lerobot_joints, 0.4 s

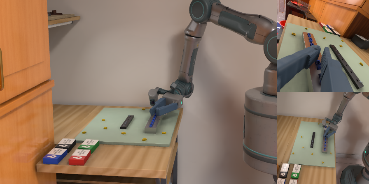R joints 22 66 100 74 80 7, 545 41 61, 15 96 -23, 99 -12 11, 8. Torso joints 222. Base. Camera -243 1725 536, 44 -87 -21, -89 -45 -1
{"j1.pos": 22.5, "j2.pos": 66.3, "j3.pos": 100.1, "j4.pos": 73.5, "j5.pos": 80.3, "j6.pos": 6.6, "grip.pos": 9, "t1.pos": 221.7, "forward.pos": 0.0, "left.pos": 0.0, "turn_left.pos": 0.0}

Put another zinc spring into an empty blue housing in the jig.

{"j1.pos": 19.7, "j2.pos": 64.8, "j3.pos": 98.7, "j4.pos": 75.6, "j5.pos": 80.4, "j6.pos": 10.4, "grip.pos": 10, "t1.pos": 221.8, "forward.pos": 0.0, "left.pos": -0.3, "turn_left.pos": 0.0}
